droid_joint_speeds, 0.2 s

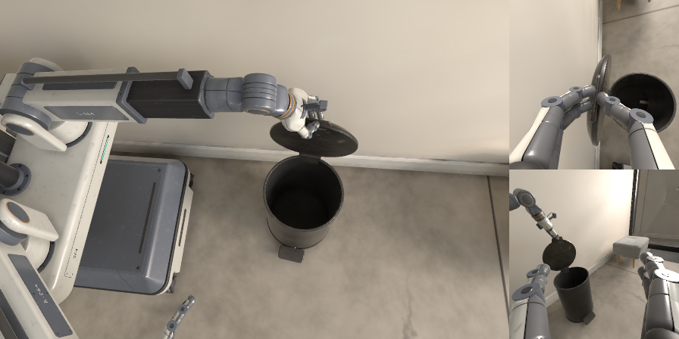R joints 44 86 5 86 -85 -1, 538 -302 660, 75 66 -7, 66 -75 -4, 126, tips 0 -75 146, 12 74 147, -12 74 147. L joints -4 102 144 -19 -74 89, 719 199 619, 48 28 -83, -1 -94 -33, 1, tips 0 11 145, 12 -6 146, -12 -8 145. Torso joints 196. Camera 671 -233 1375, -11 36 -93, 99 10 -8

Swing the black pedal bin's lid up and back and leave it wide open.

[0.00, 0.00, 0.000, 0.00, 0.00, 0.00, 0.00, 0.000, 0.000, 0.000, 0.000, 0.000, 0.000, 0.000, 0.000, 0.000, 0.32, 0.06, 0.061, 0.39, -0.16, -0.22, 1.00, 0.000, 0.000, 0.000, 0.000, 0.000, 0.000, 0.000, 0.000, 0.000, 0.000]
